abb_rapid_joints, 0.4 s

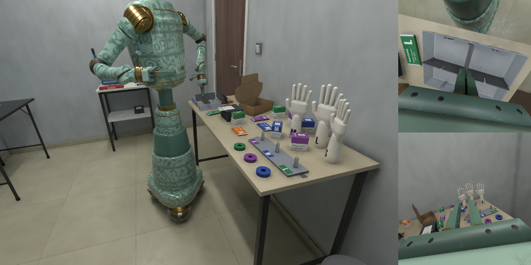R joints -46 18 44 123 142 -49 104, 285 -416 378, 94 33 1, 33 -94 1, 20. L joints 28 70 -97 121 31 -49 130, 173 281 84, 13 -18 -98, -56 80 -22, 2. Torso joints 521. Base. Camera 718 -1253 525, -33 84 -43, 94 34 -5
T_ROB_R: MoveAbsJ [-45.6,17.8,43.6,123.1,142.2,-48.7,104.3], vmax, fine, tool0;
T_ROB_R: g_MoveTo 19.6;
T_ROB_L: MoveAbsJ [28.3,69.7,-97.4,121.2,30.8,-48.8,129.6], vmax, fine, tool0;
T_ROB_L: g_MoveTo 2.0;
Set_torso [521.4];
Set_base [0.0,0.0,0.0];

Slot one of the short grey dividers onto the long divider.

T_ROB_R: MoveAbsJ [-45.7,17.7,43.6,123.3,142.3,-48.7,104.3], vmax, fine, tool0;
T_ROB_L: MoveAbsJ [32.8,62.1,-97.7,120.5,48.1,-70.0,132.5], vmax, fine, tool0;
T_ROB_L: g_MoveTo 0.3;
